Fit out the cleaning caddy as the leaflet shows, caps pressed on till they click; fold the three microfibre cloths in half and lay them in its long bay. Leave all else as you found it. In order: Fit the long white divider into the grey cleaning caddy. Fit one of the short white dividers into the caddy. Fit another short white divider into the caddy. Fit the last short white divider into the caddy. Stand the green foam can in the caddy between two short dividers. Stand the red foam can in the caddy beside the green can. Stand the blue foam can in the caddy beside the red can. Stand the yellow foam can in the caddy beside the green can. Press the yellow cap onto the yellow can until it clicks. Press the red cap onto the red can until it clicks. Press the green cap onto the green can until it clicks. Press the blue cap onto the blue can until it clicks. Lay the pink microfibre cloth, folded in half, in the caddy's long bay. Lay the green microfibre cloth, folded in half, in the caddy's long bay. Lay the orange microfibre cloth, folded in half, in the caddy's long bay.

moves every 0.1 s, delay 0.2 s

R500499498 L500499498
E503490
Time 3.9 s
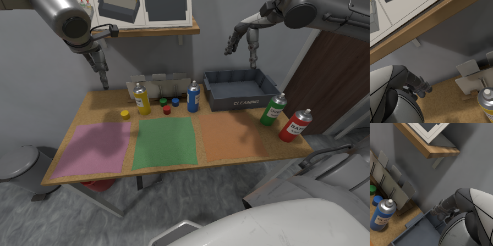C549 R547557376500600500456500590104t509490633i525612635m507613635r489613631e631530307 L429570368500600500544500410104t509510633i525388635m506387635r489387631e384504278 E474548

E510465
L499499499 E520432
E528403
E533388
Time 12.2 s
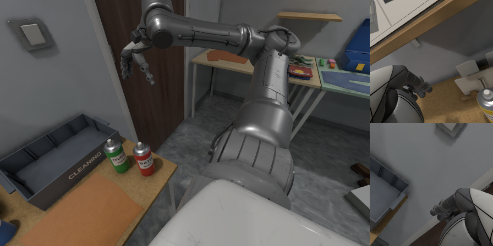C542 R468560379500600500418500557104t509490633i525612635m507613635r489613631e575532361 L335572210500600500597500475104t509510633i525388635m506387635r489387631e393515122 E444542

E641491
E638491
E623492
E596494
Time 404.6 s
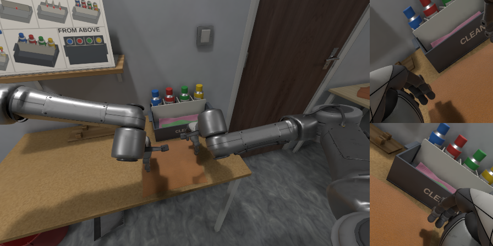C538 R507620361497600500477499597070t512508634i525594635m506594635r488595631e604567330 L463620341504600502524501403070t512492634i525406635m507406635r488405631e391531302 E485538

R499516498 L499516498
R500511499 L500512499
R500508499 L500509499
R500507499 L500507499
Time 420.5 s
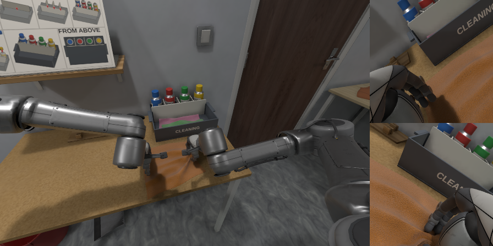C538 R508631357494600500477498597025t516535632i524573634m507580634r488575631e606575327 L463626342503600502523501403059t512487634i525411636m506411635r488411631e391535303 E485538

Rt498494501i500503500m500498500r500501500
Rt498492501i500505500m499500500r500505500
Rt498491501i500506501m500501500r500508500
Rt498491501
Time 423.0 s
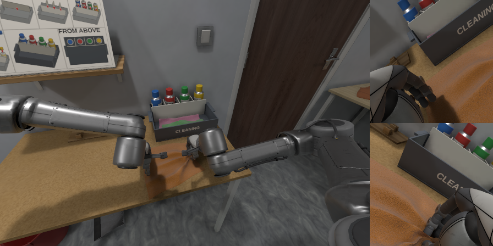C538 R508631357494600501477498597007t518543631i524563634m506571635r488565632e606575327 L463626343503600502523501403059t512487634i525411636m506411635r488411631e391535303 E485538

Rt501518492i498489496m500490497
Rt501520491i498486495m500490497r500498500
Rt502522489i498485494m499490497r500498500
Rt502523488i498483493r500498500
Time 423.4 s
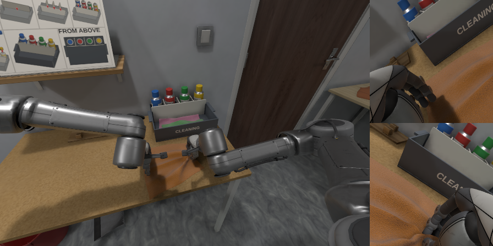C538 R508631356494600501477498597001t518546630i524562634m507566634r488563631e606575327 L463626343503600502523501403059t512487634i525411636m506411635r488411631e391535303 E485538

Rt502524488m499490497r500498500
Rt502524488i498482493r500498500
R500502498t502525488r500498500
Rt502525487i497481492m500489496r500498500
Rt502526487r500498500
Rt503526487i497480492
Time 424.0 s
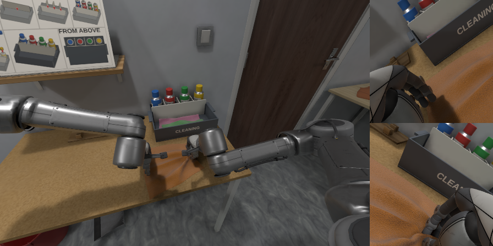C538 R508631356494600501477498597001t518546631i526562634m506565634r488561632e606575327 L463626343503600502523501403059t512487634i525411636m506411635r488411631e391535303 E485538

Rt502526487
Rt503526487r500498499
Rt503527486m499488495
Rt503527486
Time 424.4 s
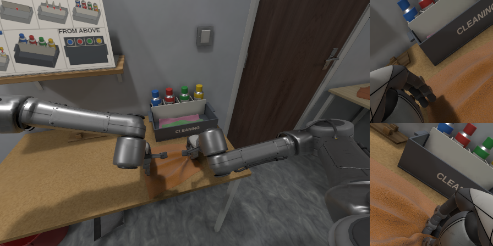C538 R508631357494600501477498597001t518546631i527562635m507565635r488560632e606575327 L463626343503600502523501403059t512487634i525411636m506411635r488411631e391535303 E485538

Rt503527486
Rt503527486 Lt500501500i500499500m500499500r500499500
Rt503527486 L501501499501500499500t499503500i500497500m500497500r500497500
Rt503527486 L502504498501500498500t500501500i500499500m500499500r500499500
Rt503527486 L503505497t499503500i500497500m500497500r500497500
Rt503527486 L503506498
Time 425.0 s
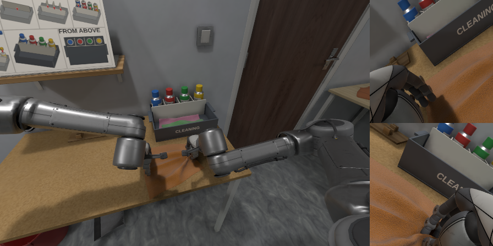C538 R508631356494600501477498597001t518546631i527562635m506565635r488559631e606575327 L463627342505600503523501403063t512488634i525410636m506409635r488409631e391536303 E485538

Rt503527486 L502506498
Rt503527486 L501506499
Rt503527486 L500505499
Rt503527486 L499504499
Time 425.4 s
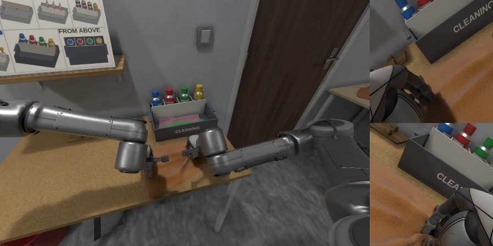C538 R508631356494600501477498597001t518547631i527562635m506565635r488559631e606575327 L464630342505600503523501403067t512490634i525408636m506407635r488407631e392538304 E485538

Rt503527486 L499503499
Rt503527486 L500502499
Rt503527486
Rt503527486
Rt503527486
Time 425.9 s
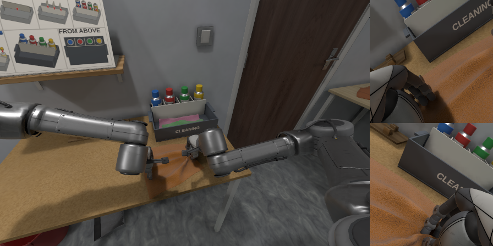C538 R508631357494600501477498597001t518547631i527562635m506565635r488559631e606575327 L464631342505600503523502403067t512491634i525408636m506408635r488407631e392539304 E485538

Rt503527486 L499502499t500501499
Rt503527486
Rt503527486
Rt503527486 L500502499
Rt503527486
Rt503527486 Lt500498501i500501500m500501501r500502500
Rt503527486 L499503499t500495501r500504500
Rt503527486 Lt501489500i500504500m500502500r500505500
Rt503527486 Lt501479498i499509499m500505499
Rt503527486 L500504499t502468495i499515499m500509499
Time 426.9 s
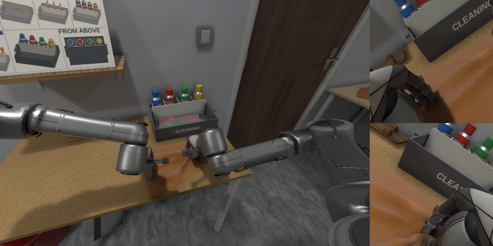C538 R508631357494600501477498597001t518547631i527562635m506565635r488559631e606575327 L464631342505600503523502403067t512491634i525408636m506408635r488410631e392539304 E485538

Rt503527486 Lt502469495i499514498m500511499r500503500
Rt503527486 Lt501478496m500510499r500506500
Rt503527486 Lt499496500m500510500r500509500
Rt503527486 Lt496523505i501490502m500501502r501500500
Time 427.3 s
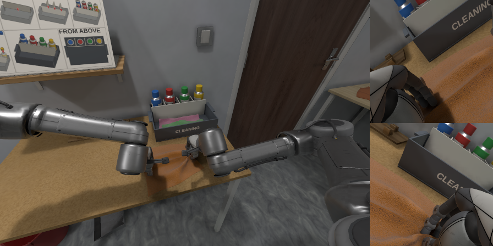C538 R508631357494600501477498597001t518547631i527562635m506565635r488559631e606575327 L464631343505600503523502403027t517462630i524424634m506414634r488413631e392540304 E485538

Rt503527486 Lt496525504i501488502m500499502r500495500
Rt503527486 L500503497r500494500
Rt503527486 Lt497517501m500499501
R500499499500500500500t503527486 L500499499500500500500t497515501
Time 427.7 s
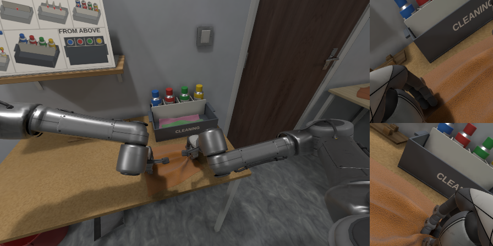C538 R508631357494600501477498597001t518547631i527562635m506565635r488559631e606575327 L464631343505600504523502403045t514475633i525415636m506414635r489413632e392540304 E485538

Rt503527486 Lt497515501m500498501
Rt503527486i494480491m500488495r500499500 Lt498511500
Rt503527486 Lm500499500
Rt503527486i496479491 Lt499505500
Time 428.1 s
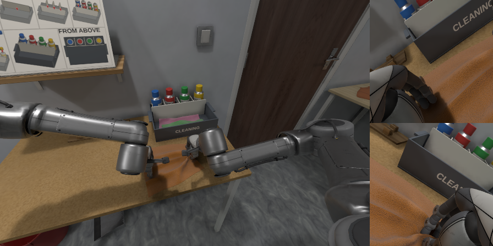C538 R508631356493600501477498597001t518546631i527562635m506565635r488558631e606575327 L464630343505600504523502403057t512487634i525414636m506414636r488413631e392539304 E485538

Rt503527486 Lt500501500
Rt503527486
R499500499t503528486m500488495r500499500 Lt500499499m500500499
Rt503528486 Lt500498499
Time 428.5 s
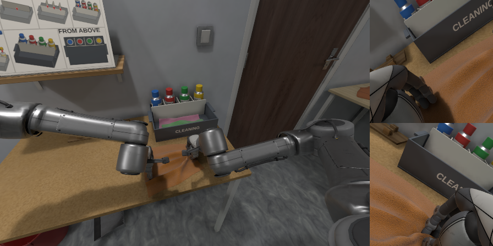C538 R508630356493600501477498597000t518546631i530560635m506565635r488558631e606575327 L464631342505600503523502403061t512491634i525414636m506413636r488413631e392539304 E485538

Rt503529486m499487495r500498500 Lt501497499
Rt503529485 L499500500t501497500
Rt503529485m499486494 Li500498500m500499500r500498500
Rt503528485i491482492r500499500 L499501499m500498501
